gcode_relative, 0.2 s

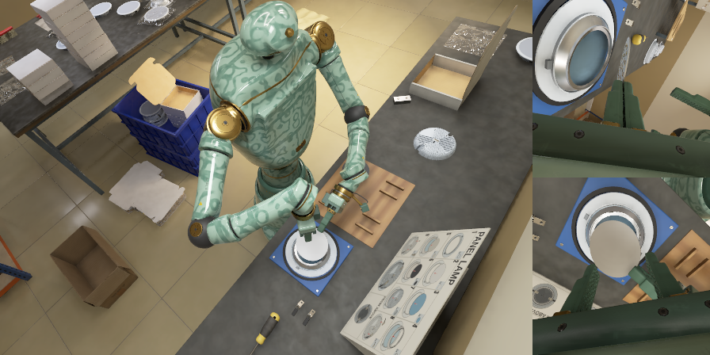R 390 -283 180, 0 -1 -100, -76 65 0, 60. L 411 -231 112, 1 -90 -43, 12 -42 90, 0. Base. Camera 668 -562 1087, -46 32 -83, 75 65 -17

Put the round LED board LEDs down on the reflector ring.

T2 G91 G1 X-2.9 Y-5.8 Z-4.2 A0.3 B-4.5 C-2.0 S0.3
